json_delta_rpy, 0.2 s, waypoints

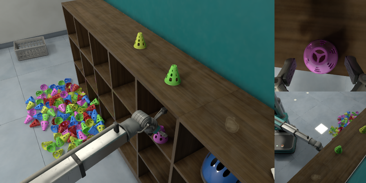R 578 810 59, 36 50 -78, 81 -59 0, 70. Camera 672 55 899, -21 76 -62, 97 26 -1

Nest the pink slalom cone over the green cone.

{"arm": {"position": {"x": 1.5, "y": 3.1, "z": -0.8}, "grip": 0.43}}
